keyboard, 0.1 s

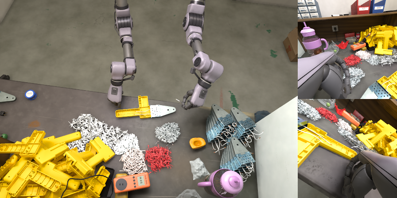R -137 1135 505, -1 100 0, -15 0 -99, 0, tips 15 36 108, 21 53 109, 5 44 65, -12 41 58, -27 38 53. L 200 968 427, -51 86 0, 6 4 100, 0, tips 16 -39 108, 21 -51 109, 5 -44 65, -12 -42 57, -28 -40 52. Base. Camera 1132, 3 91 42, 100 -3 0

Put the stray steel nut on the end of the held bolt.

R> r2
